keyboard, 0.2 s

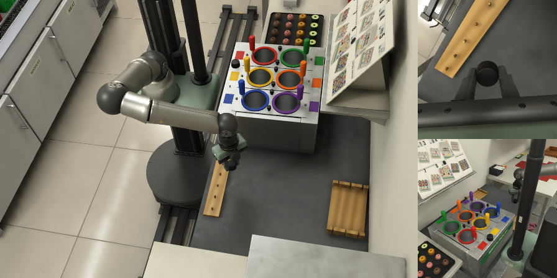R -66 1351 890, 0 100 -1, 86 0 51, 33. Base. Camera 1501, -9 80 60, 99 11 0

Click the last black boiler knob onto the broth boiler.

> r28 w47 q8 x10
